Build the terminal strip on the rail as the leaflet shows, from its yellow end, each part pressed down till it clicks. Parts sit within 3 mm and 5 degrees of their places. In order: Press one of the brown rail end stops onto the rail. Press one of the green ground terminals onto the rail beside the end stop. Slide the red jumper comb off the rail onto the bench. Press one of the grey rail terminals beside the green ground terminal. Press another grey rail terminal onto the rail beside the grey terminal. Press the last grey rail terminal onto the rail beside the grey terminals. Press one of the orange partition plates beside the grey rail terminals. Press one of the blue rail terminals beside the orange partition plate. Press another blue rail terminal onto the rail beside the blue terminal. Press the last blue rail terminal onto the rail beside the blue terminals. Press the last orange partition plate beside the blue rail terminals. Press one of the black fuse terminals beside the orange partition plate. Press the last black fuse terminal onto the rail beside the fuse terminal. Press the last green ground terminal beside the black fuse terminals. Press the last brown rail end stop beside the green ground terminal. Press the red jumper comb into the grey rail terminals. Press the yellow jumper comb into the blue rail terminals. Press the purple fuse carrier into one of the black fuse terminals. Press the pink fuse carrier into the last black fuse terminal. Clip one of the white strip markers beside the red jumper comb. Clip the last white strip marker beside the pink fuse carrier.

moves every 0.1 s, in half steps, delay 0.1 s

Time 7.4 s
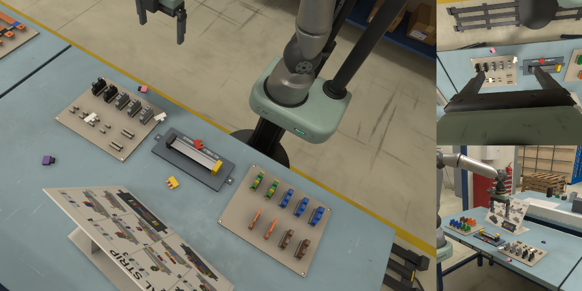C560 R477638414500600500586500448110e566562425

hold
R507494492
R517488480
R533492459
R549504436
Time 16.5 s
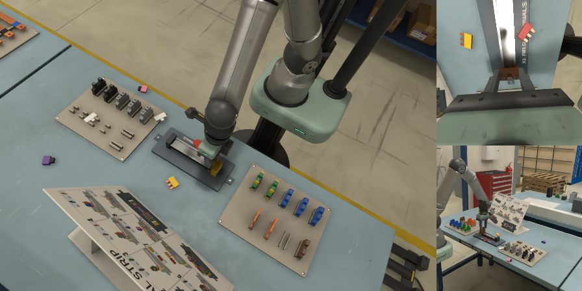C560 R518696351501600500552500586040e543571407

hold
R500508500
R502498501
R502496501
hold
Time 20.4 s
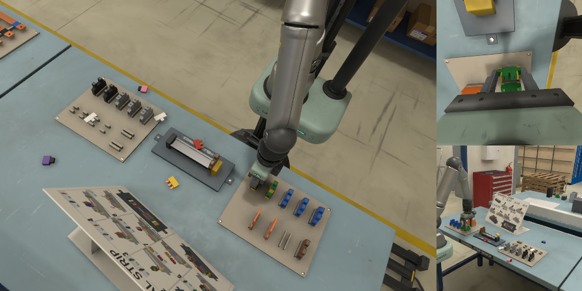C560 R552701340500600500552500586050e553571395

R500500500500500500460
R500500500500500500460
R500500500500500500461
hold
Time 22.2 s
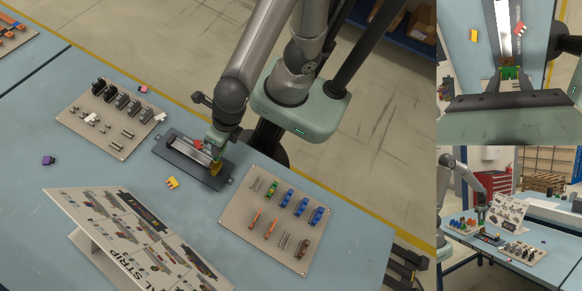C560 R517680352501600500552500586037e555566412

R472534509
R492540502
R500526500
hold
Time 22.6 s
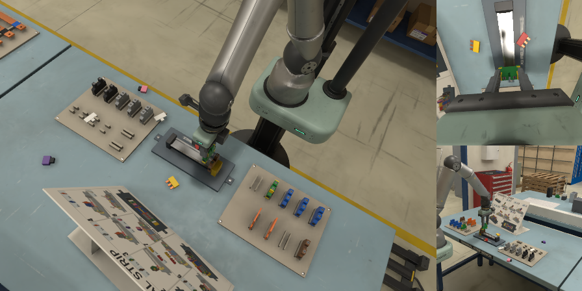C560 R513687353500600500552500586037e549568411

hold
hold
hold
R508510495e491504499
R514520492e487508495
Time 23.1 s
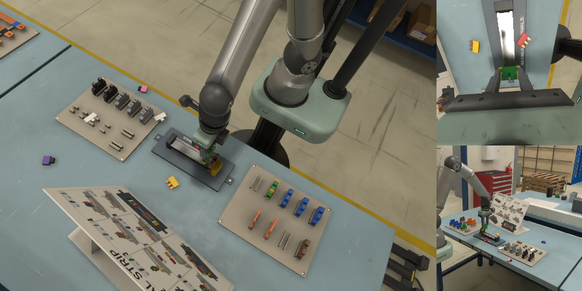C560 R514687353500600500552500586037e548568411

R513528494
R508532498
R503530499
R501526498
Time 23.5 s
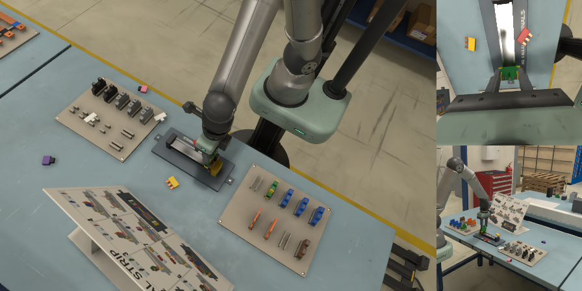C560 R516694352500600500552500586037e545571408

R501520498
R502522501
hold
R503520499
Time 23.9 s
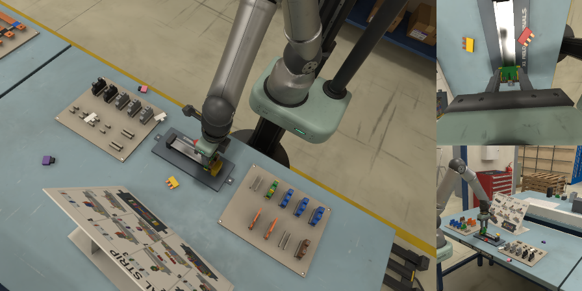C560 R516695352500600500552500586037e544571408

R503510499
R503500499
R503498499
hold
hold
R500500500
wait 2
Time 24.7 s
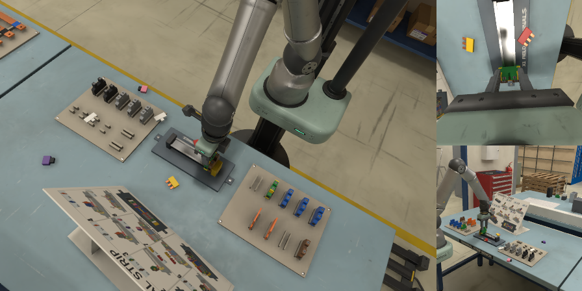C560 R516695352500600500552500586037e544571408

hold
R500500500500500500512
hold
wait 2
R500492500
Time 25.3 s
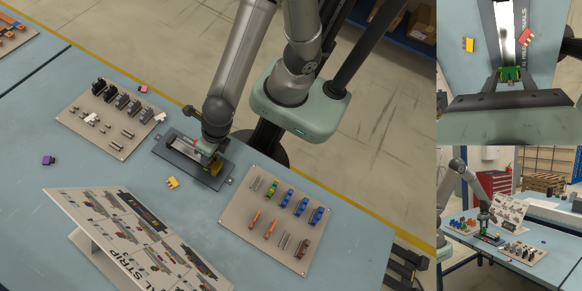C560 R516695352500600500552500586049e544571408

R502474501
R500462504500498500500
R495464513500490500500
R490476522500478500495
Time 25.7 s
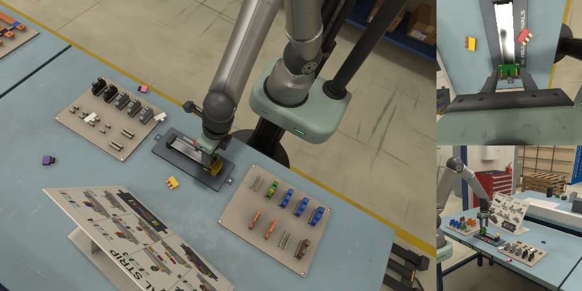C560 R515690353500600500550500586049e549568411

R487492534500462500500
R484508539500450500500
R482518543500440500500
R484526544500438500500
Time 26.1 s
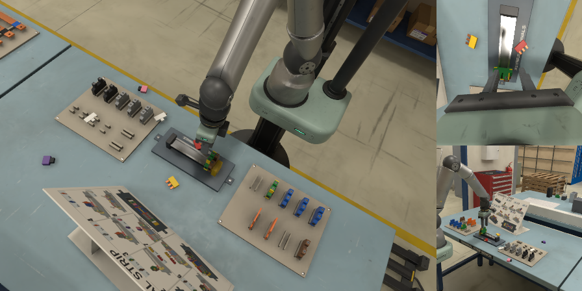C560 R512689361500600500521500598044e548568416

R484528539500438500500
R487530534500444500500
R488530528500456500500
R492532521502470501500
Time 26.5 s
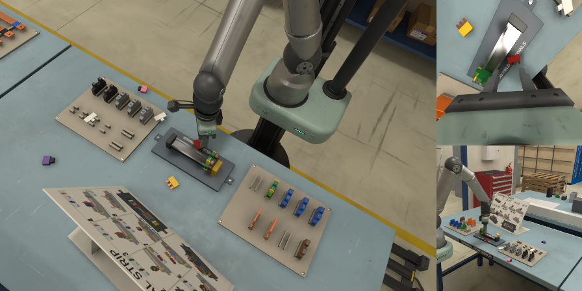C560 R509695369500600500477500597044e543570420

R496540511500486500500
R499538506
R499522502500500500500
hold
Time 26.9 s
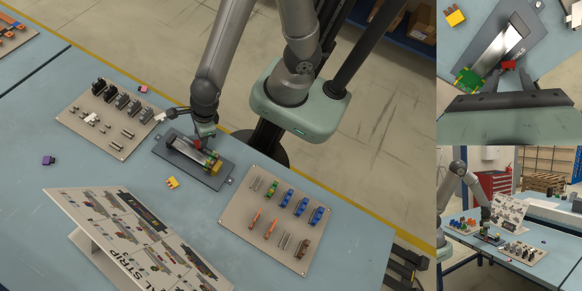C560 R508703371501600500467500594044e537573419

hold
hold
hold
R500514500500498500500
R500528500500496500500
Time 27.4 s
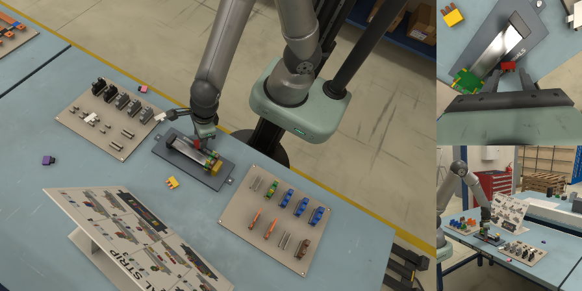C560 R508703371500600500467500594044e536574418

R500530500
R500524500
R500516500
R500508500
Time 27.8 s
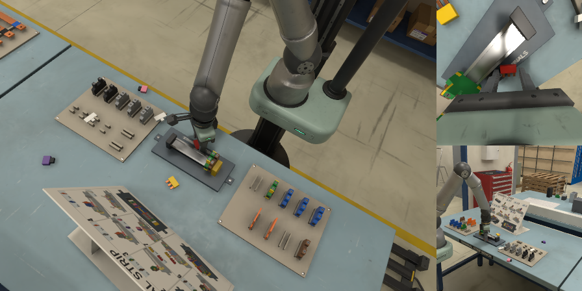C560 R508709371500600500466500594044e532576416

R500506500
hold
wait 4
R500498500
hold
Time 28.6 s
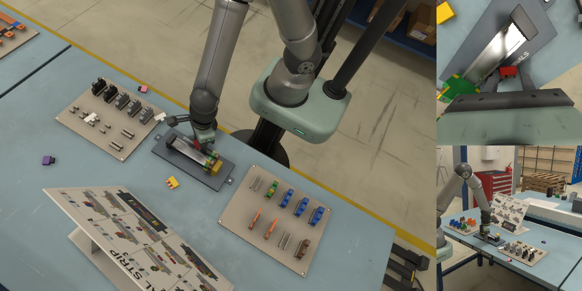C560 R508710371500600500465500594044e532576416

hold
R498500499500500500460
R498500499500500500460
R500500500500500500465
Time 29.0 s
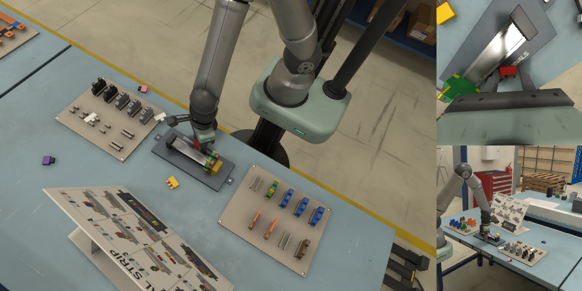C560 R508710371500600500466500594034e532576416

hold
hold
hold
R499488502
R501478503500504500500
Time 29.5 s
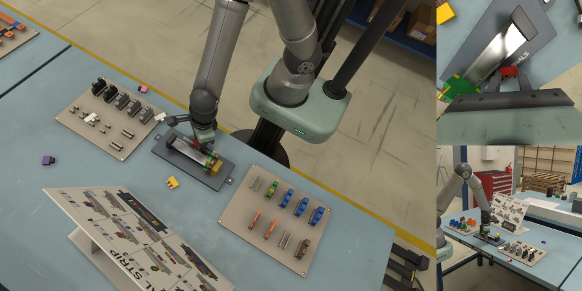C560 R508709371500600500466500594034e533576417

R501482505500516500500
R499492509500526500500
R500500512500530500500
R500502512500532500500
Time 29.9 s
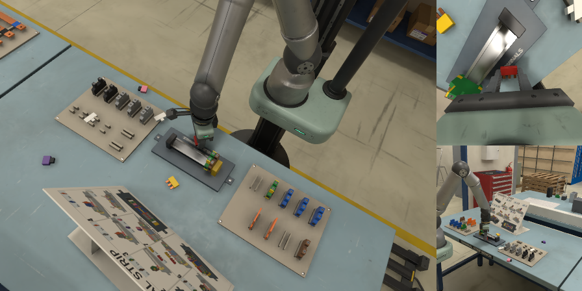C560 R508706373500600500482500598034e536574417

R501502510500534500500
R500502512500532500500
R500504512502532501500
R500504512502534501500
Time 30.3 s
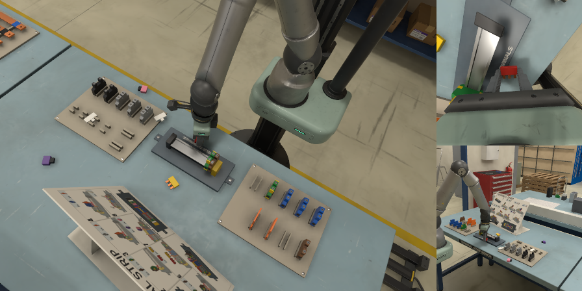C560 R508707375500600500507500600034e538573416

R500504512500534500500
R500502512500532500500
R500502512500532500500
R500502512500534500500
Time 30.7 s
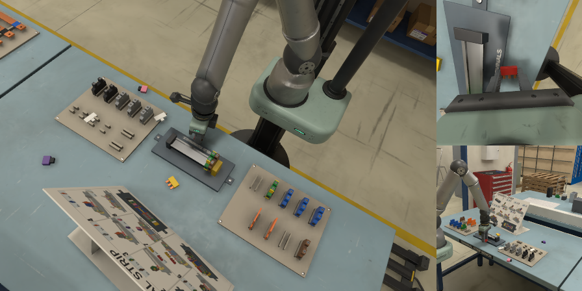C560 R508708378500600500532500595034e539572415

R500502512500532500500
R501504510500532500500
R500504512500532500500
R500504512500532500500
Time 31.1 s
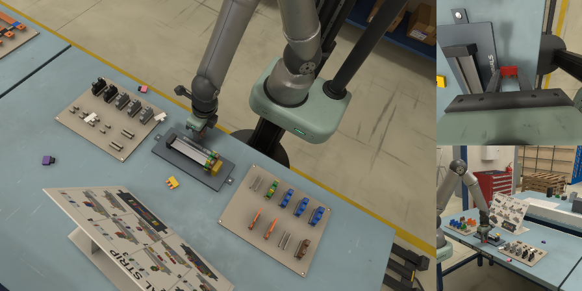C560 R508708381500600500555500584034e540572414

R500504512500532500500
R501506510500530500500
R500514507500520500500
R500520504500508500500
